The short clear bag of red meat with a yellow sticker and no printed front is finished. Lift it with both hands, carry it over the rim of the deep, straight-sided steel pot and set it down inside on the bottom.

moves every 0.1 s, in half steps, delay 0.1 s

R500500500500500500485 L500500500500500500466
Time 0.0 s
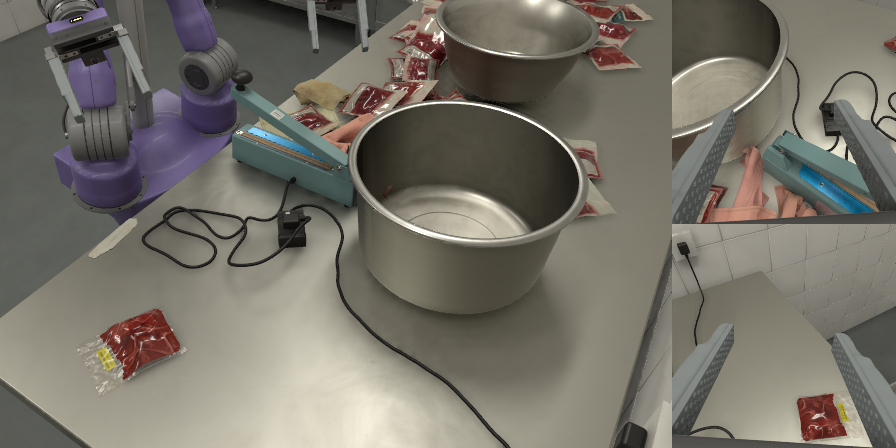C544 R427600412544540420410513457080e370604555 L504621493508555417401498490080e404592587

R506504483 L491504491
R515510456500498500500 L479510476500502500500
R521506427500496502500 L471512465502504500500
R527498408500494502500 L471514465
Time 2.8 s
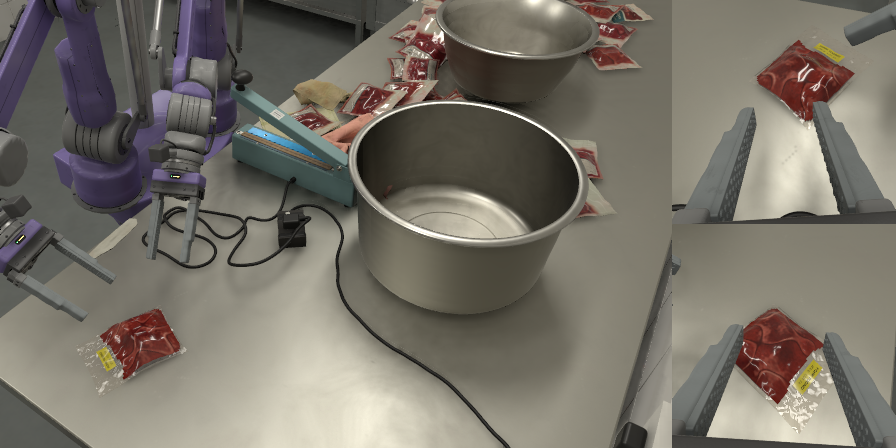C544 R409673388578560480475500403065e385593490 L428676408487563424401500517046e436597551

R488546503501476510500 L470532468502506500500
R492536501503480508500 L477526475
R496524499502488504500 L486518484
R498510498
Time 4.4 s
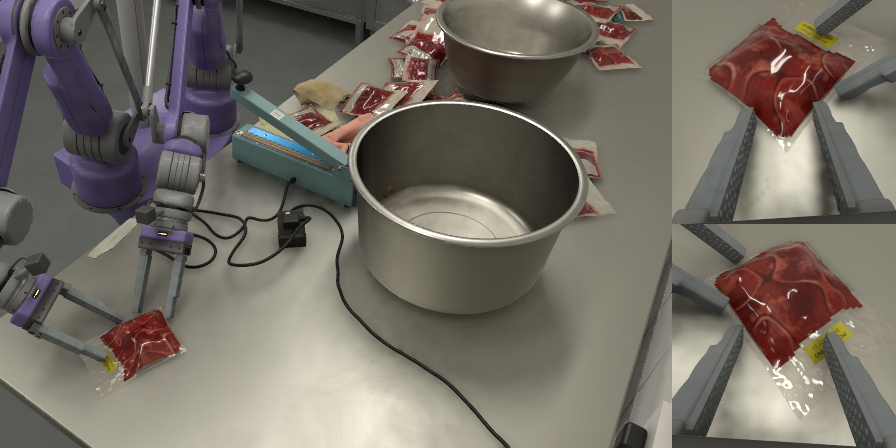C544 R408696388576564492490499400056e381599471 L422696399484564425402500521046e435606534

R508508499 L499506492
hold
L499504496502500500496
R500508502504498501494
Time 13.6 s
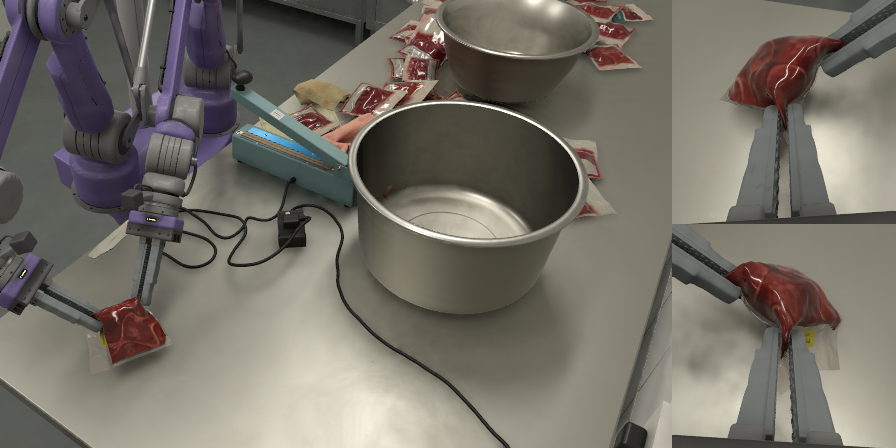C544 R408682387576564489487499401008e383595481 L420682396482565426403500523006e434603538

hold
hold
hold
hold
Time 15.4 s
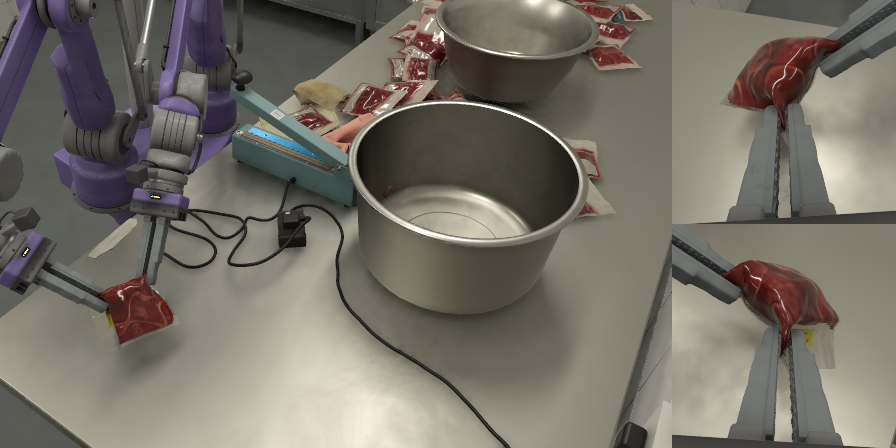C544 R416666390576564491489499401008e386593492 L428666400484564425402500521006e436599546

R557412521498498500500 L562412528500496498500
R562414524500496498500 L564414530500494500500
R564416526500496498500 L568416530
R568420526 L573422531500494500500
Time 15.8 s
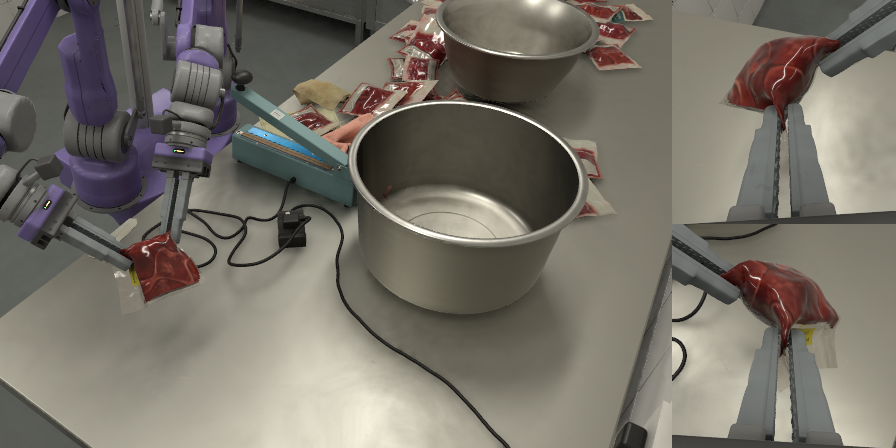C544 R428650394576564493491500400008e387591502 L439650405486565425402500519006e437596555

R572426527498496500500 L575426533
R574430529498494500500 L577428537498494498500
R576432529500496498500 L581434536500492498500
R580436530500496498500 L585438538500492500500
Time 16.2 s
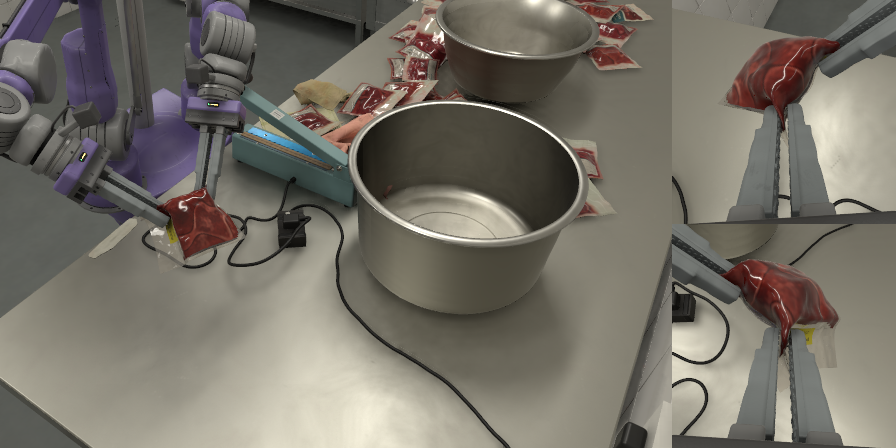C544 R444635401576565496495499400008e386591507 L455635411488564424401500515006e438595560

R585442532498494498500 L588442539500494500500
R587448533498494500500 L590448541500492498500
R589452535500496500500 L592452541500492498500
R591456535500496500500 L592458543500492500500
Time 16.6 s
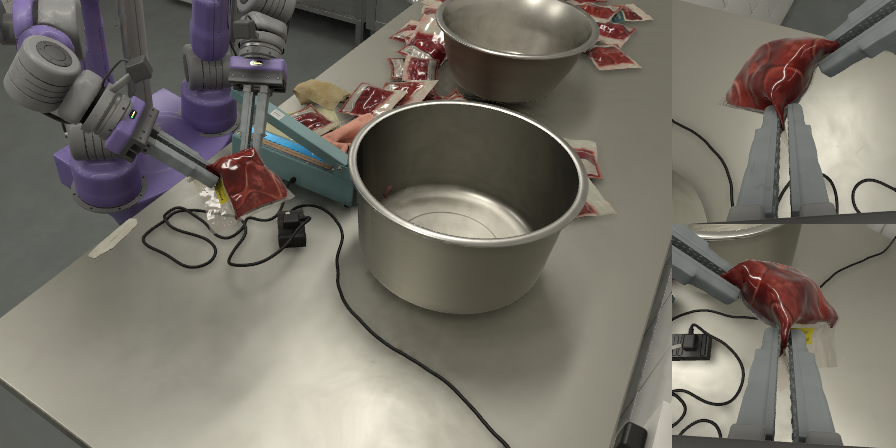C544 R465622409576565499500499400008e385591507 L476622420492565424401500510006e440595561

R593462535500494500500 L594462542500492500500
R593466535500494500500 L596466542502492500500
R593470537500494500500 L598470544502492500500
R595476536498494500500 L598476544502490500500
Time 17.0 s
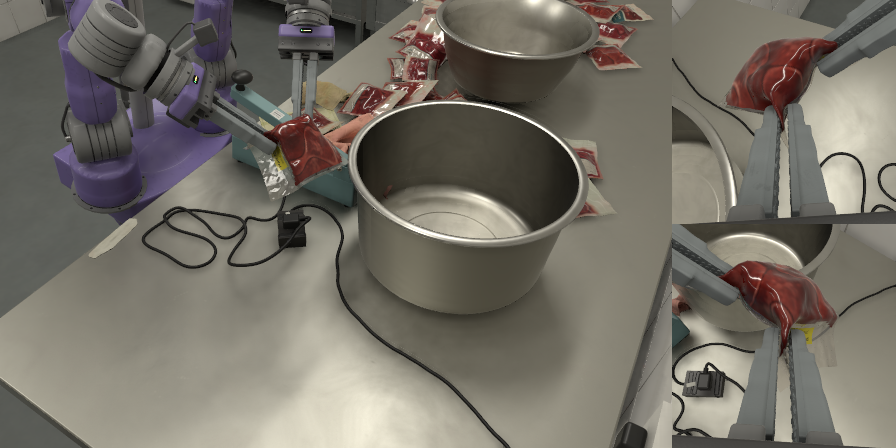C544 R486615417575566504505500400008e386591501 L495615429496565424400499505006e444596559

R597482536498494500500 L601482546502490500500
R597488536500494500500 L601490546502490500500
R597496536500494502500 L600496544504490499500
R597504536501494504500 L598504544506488499500
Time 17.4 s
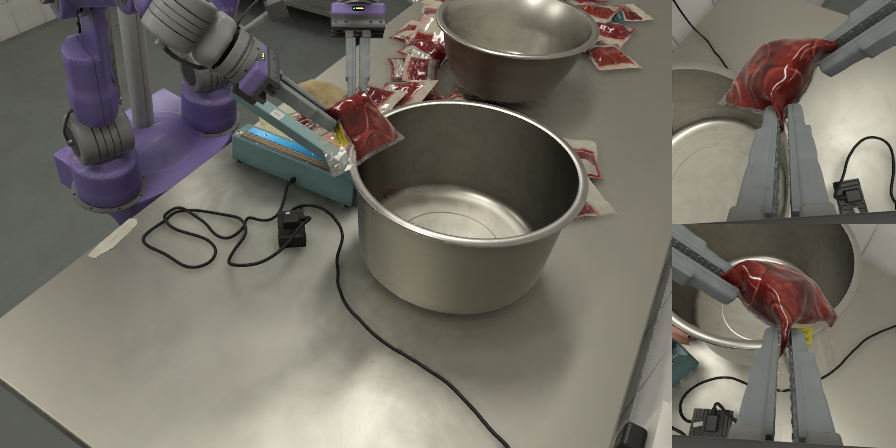C544 R507613425574567508510500400008e393594493 L516613437500567426400499498006e451600555

R597514536501496506500 L598514544506488501500
R593528535501496506500 L594528542506488503500
R589540531499496508500 L590542541508488503500
R578558526500498512500 L579558536513488504500
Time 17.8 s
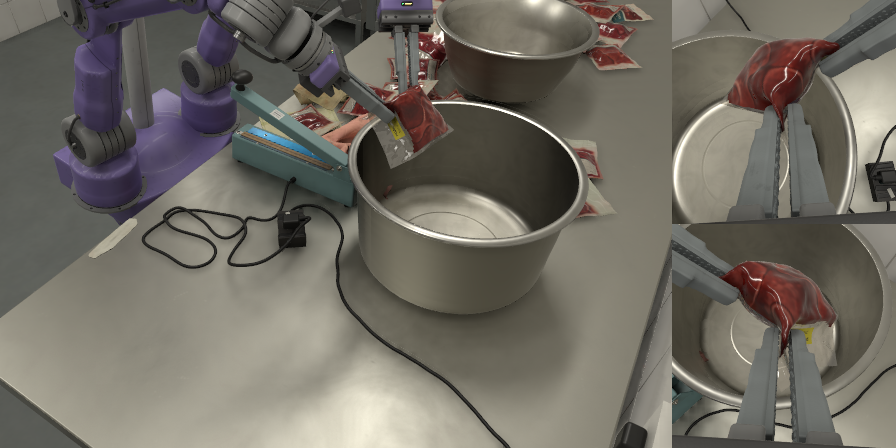C544 R525618432571570511513502401008e405599485 L534617445504570428400497491006e460605552

R568572524502500514500 L571574531515488506500
R555586517502500516500 L558586527517486506500
R542594513500502518500 L545594522519486506500
R529600508501504520500 L532600516519488508500
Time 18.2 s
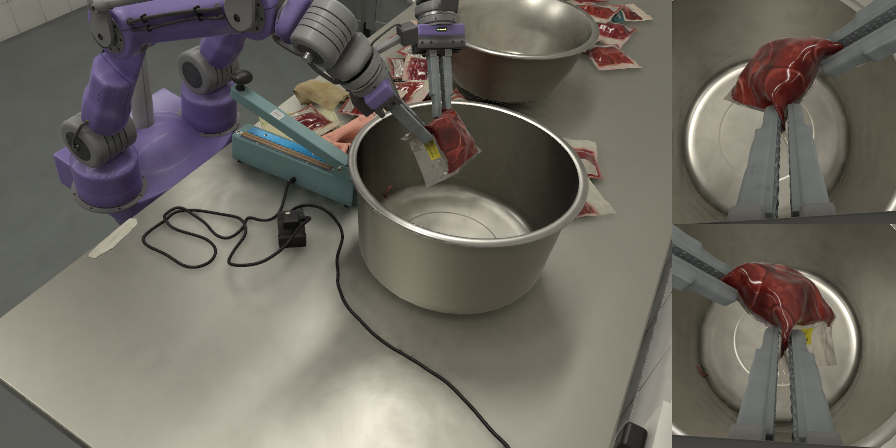C544 R539635437562577512514505401008e416606482 L547634450507577437402494482006e465608550

R521604505501504522500 L526604513519488508500
R514608502501504522500 L520608512521488509500
R510608503501506524500 L513608510523488509500
R502608502501506526500 L507608509523488509500
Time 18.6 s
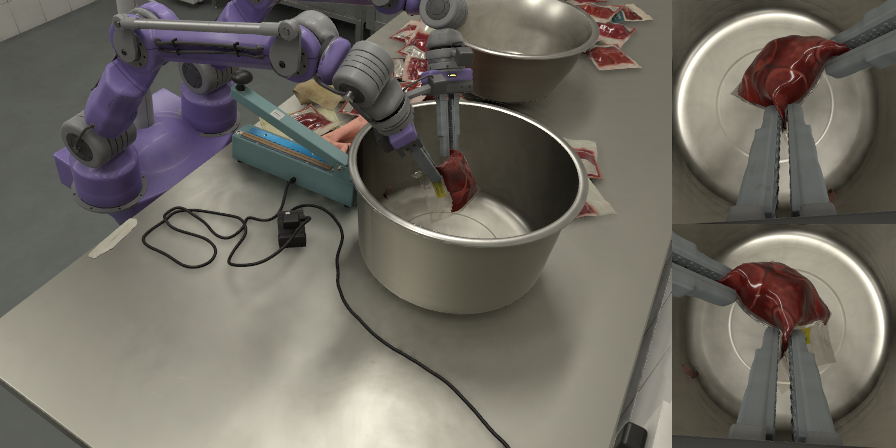C544 R544657439550586512510508401008e423611480 L552657452506586449404490473006e468612547

R498606500501506524500 L501606508523490509500
R494598501501506522500 L497598508521490509500
R490588501501506520500 L495588509519492508500
R488576502500506516500 L493574509515494506500
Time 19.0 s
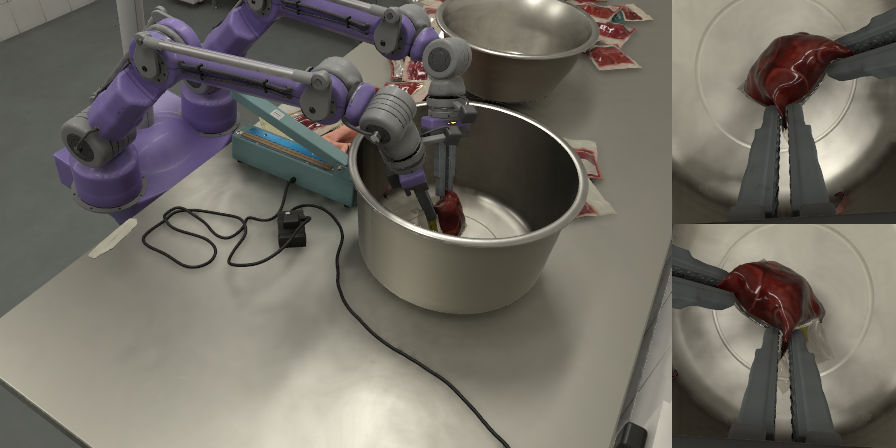C544 R544679440536593512504511401008e430617479 L552679453503593462407488464006e471617543

R486564504500504512500 L491562511511496505500
R484550504 L489550511506496503500
R486538504499500504500 L491538511
R490522501 L495522507
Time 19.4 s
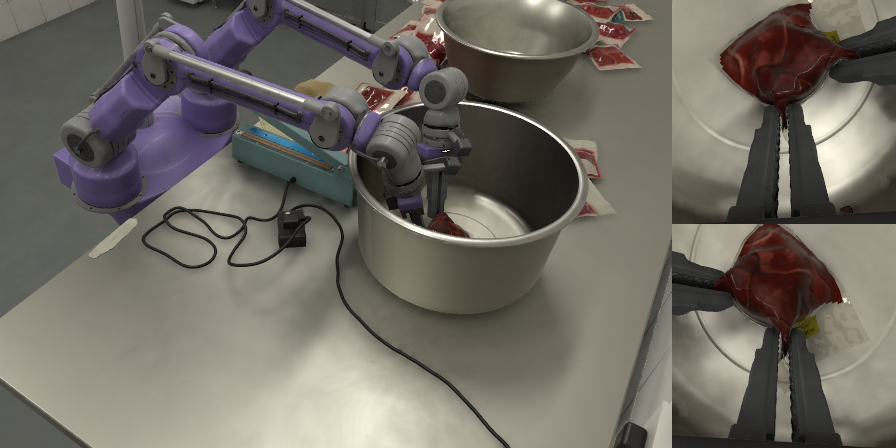C544 R541692441530595512502512401008e430618479 L549692455501595467409488461006e471617542

L501508504504500499500
hold
hold
hold
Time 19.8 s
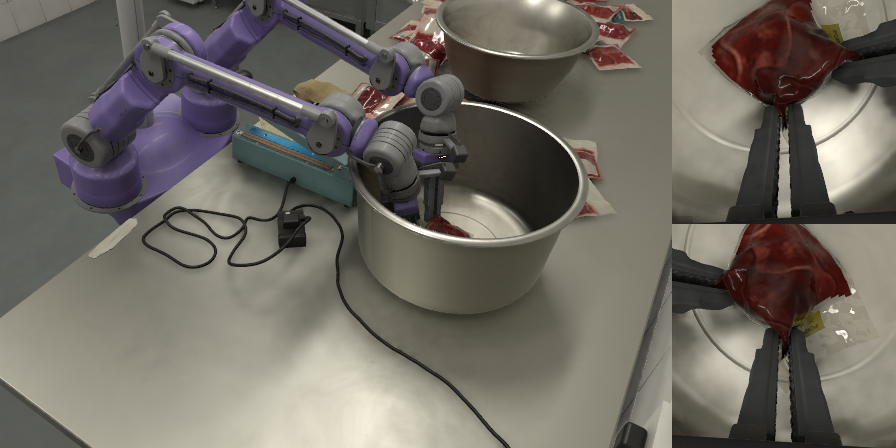C544 R541693442530595512502512401007e430617479 L549693455501595468409488461006e471617542

R499502496498502502527 L501500504502500500528
hold
hold
R500500498500500502500 L502502502
hold
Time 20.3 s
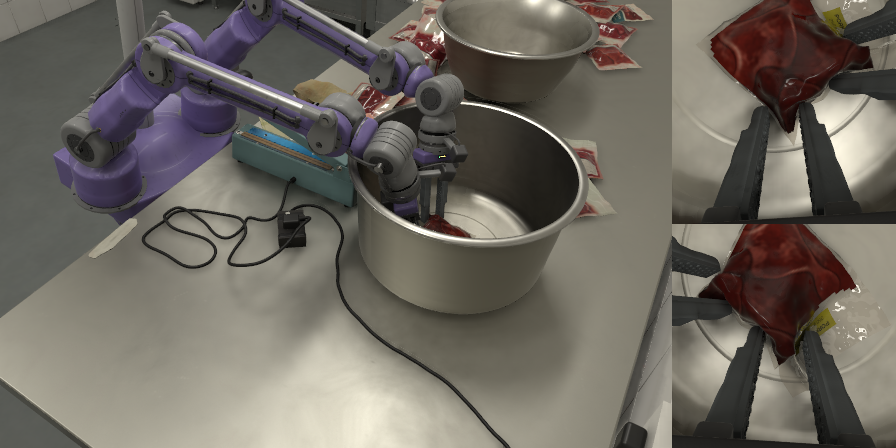C544 R541693441529595511501512401034e430618479 L549693456502595469409489461034e471617542

hold
R500486500 L498486498
R500462500500502498500 L500462500498498500500
R498436496499502496500 L500434502496498499500
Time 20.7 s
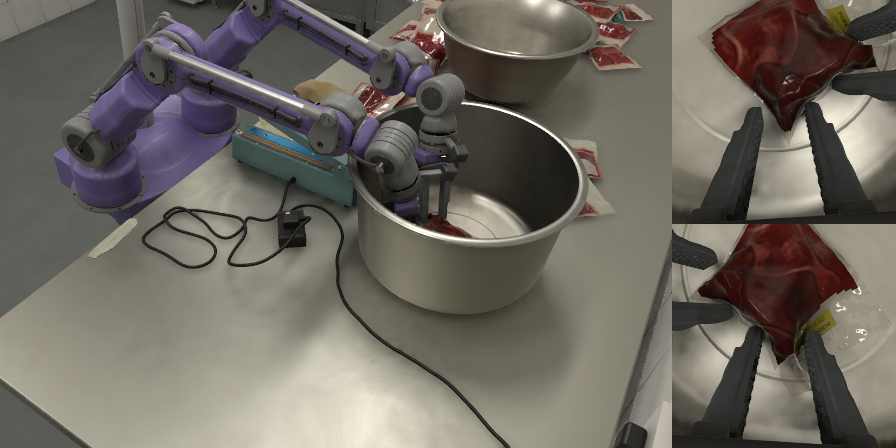C544 R541691441529595512501512401035e430617479 L549691456502595469409489461034e470617543

R493414493497502492500 L503412508493498495500
R491400491497504488500 L503402510489496491500
R489396493494506485497 L502398514487494490500
R487396492494508481509 L502398516486494488500
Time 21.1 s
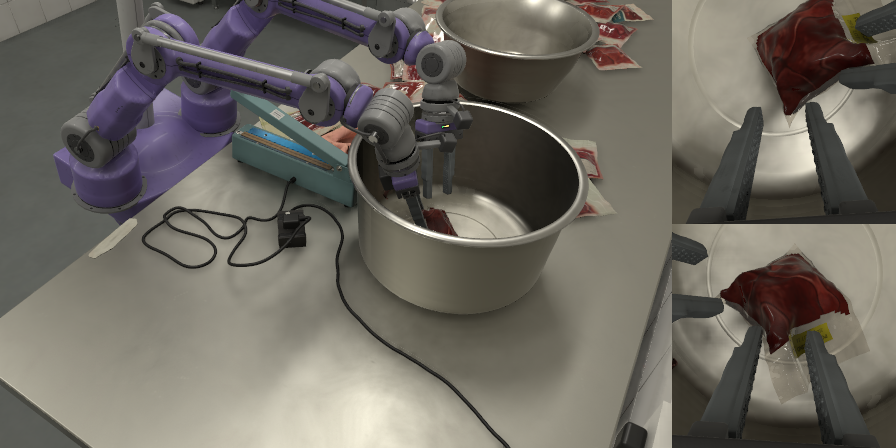C544 R539669439537593508499509400034e424611482 L550669458508592462409491459034e466610548

R487398492493508477500 L500396516484494484500
R485398492493506477540 L498398516482492482540
R481400494493508475540 L498400518480492482540
R481406496493508475532 L496406519480492484540
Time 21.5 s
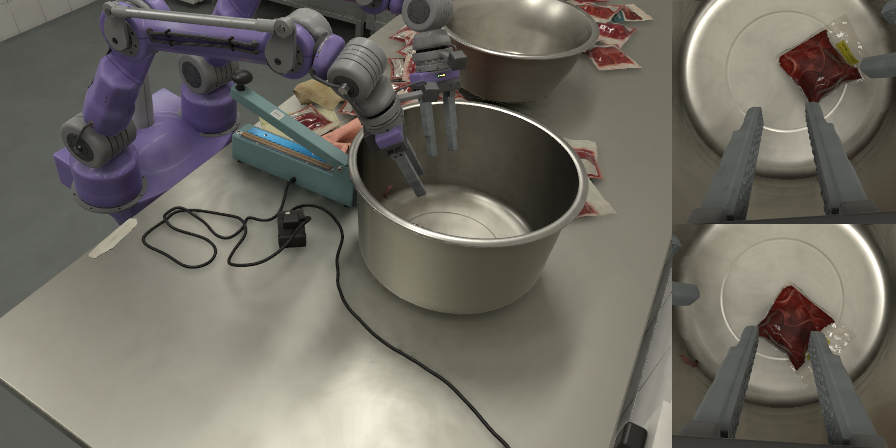C544 R536647438553585501494504400062e412602486 L550647461521585452411496455048e457602556

R482416500493508479500 L494414519482492486532
R484428498494506481500 L494428515484494486500
R486440500494506483500 L494440513486494488500
R490458499497504488500 L495458509491496491500
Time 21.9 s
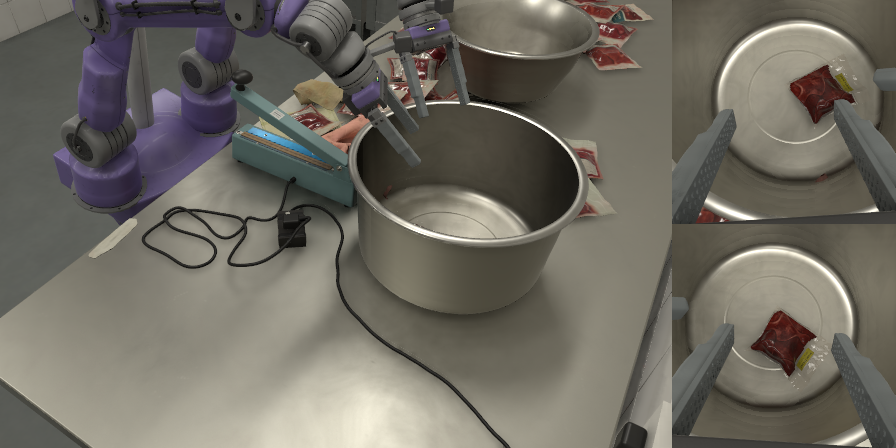C544 R532632438563577495490501400080e403597491 L549632465531577444413499451080e449597563

R496480501 L499482504
R500496498500500498500
R502502500
hold
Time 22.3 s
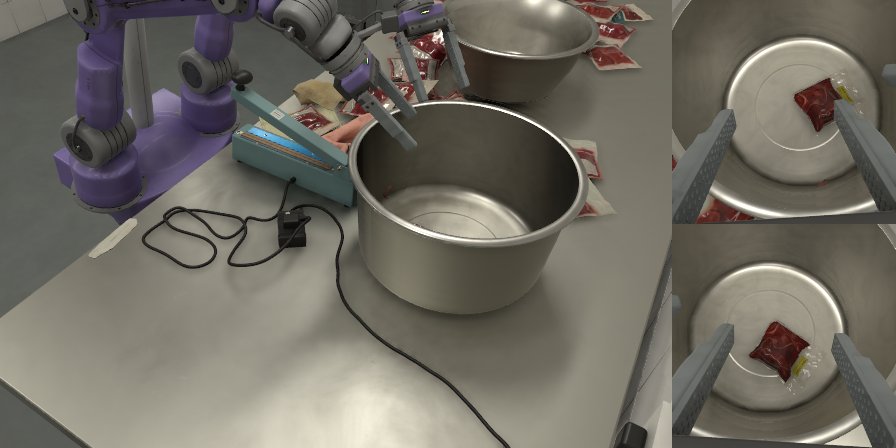C544 R531628438566574493489500401080e401596492 L549628466533574442413500450080e447596564

hold
L500500500
hold
hold
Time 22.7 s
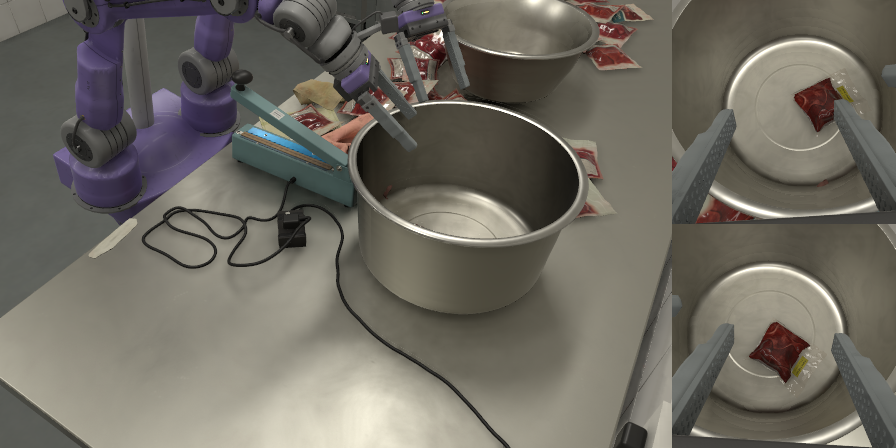C544 R531628438566574493489500401080e401596492 L548628466533574442413500450080e447596564

hold
hold
hold
hold
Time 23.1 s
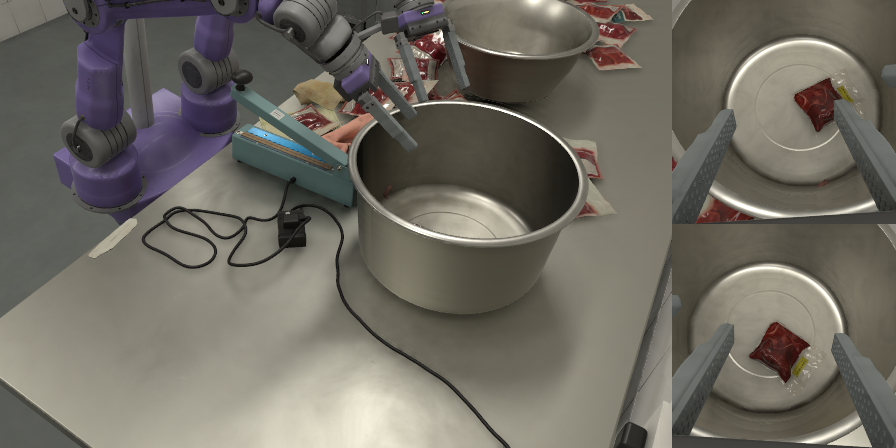C544 R531628438566574493489500401080e401596492 L548628466533574442413500450080e447596564

hold
hold
hold
hold
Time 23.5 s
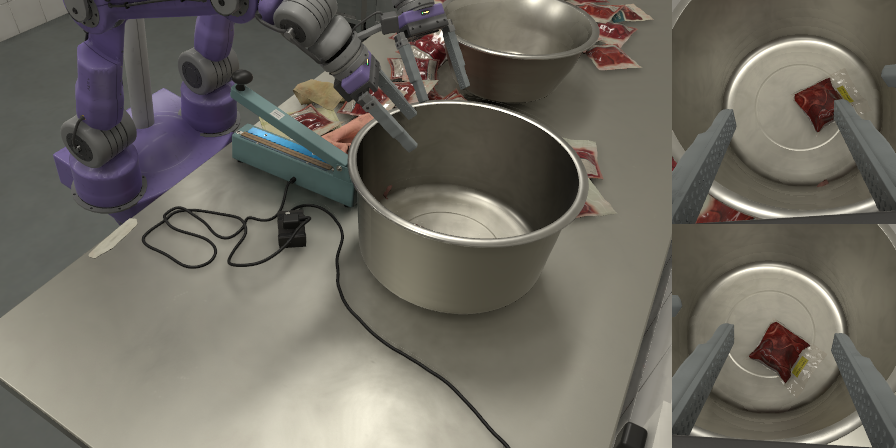C544 R531628438566574493489500401080e401596492 L548628466533574442413500450080e447596564

done
